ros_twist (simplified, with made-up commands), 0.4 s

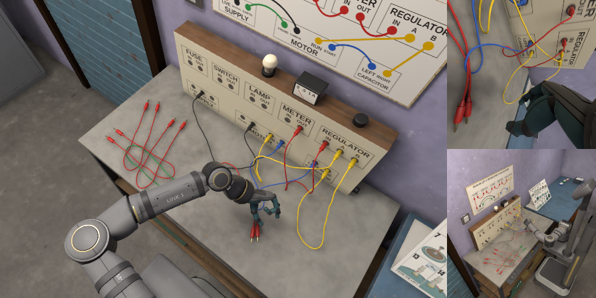R 427 9 906, -30 -59 -75, 89 -45 -1, 24, tips 13 14 104, 13 65 105, 5 36 62. Base. Camera 143 -58 1739, 40 32 -86, 62 -79 0

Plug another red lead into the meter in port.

twist: {linear: {x: -0.051, y: -0.022, z: -0.129}, angular: {x: -0.03, y: -0.02, z: -0.77}}
gripper: {position: 0.025}
thumb: {thumb_x: 0.000, thumb_y: 0.000, thumb_z: 0.000}
index: {index_x: 0.000, index_y: 0.000, index_z: 0.000}
middle: {middle_x: 0.000, middle_y: 0.000, middle_z: 0.000}
cmd_vel: {linear: {x: 0.000, y: 0.000}, angular: {z: 0.000}}
